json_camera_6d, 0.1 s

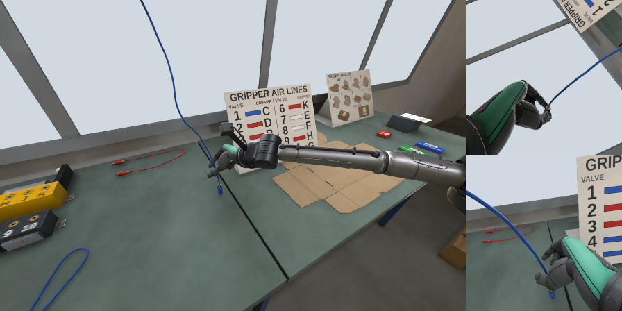R -70 43 527, -68 62 40, -5 -58 81, 17, tips 15 24 124, 15 70 126, 6 43 74, -10 40 66, -22 39 60. L -196 -327 286, -75 -6 66, -61 46 -65, 2, tips 15 -35 125, 15 -60 126, 7 -45 64, -10 -42 57, -22 -42 52. Base. Camera 428, 1 -81 -58
{"right": {"position": [-0.070, 0.043, 0.527], "rotation": [-0.736, -0.527, -0.426, -0.052, -0.582, 0.811], "gripper": 0.017, "thumb": [0.015, 0.024, 0.124], "index": [0.015, 0.070, 0.126], "middle": [0.006, 0.043, 0.074], "ring": [-0.010, 0.040, 0.066], "little": [-0.022, 0.039, 0.060]}, "left": {"position": [-0.196, -0.327, 0.286], "rotation": [0.262, 0.887, 0.380, -0.607, 0.458, -0.650], "gripper": 0.002, "thumb": [0.015, -0.035, 0.125], "index": [0.015, -0.060, 0.126], "middle": [0.007, -0.045, 0.064], "ring": [-0.010, -0.042, 0.057], "little": [-0.022, -0.042, 0.052]}, "base": [0.000, 0.000, 0.000]}

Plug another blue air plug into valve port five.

{"right": {"position": [-0.070, 0.043, 0.527], "rotation": [-0.736, -0.527, -0.426, -0.052, -0.582, 0.811], "gripper": 0.017, "thumb": [0.015, 0.024, 0.124], "index": [0.015, 0.069, 0.125], "middle": [0.006, 0.044, 0.074], "ring": [-0.010, 0.041, 0.066], "little": [-0.021, 0.039, 0.059]}, "left": {"position": [-0.196, -0.327, 0.286], "rotation": [0.262, 0.887, 0.380, -0.607, 0.458, -0.650], "gripper": 0.000, "thumb": [0.015, -0.045, 0.122], "index": [0.016, -0.051, 0.123], "middle": [0.007, -0.045, 0.064], "ring": [-0.011, -0.042, 0.057], "little": [-0.022, -0.042, 0.052]}, "base": [0.000, 0.000, -0.001]}
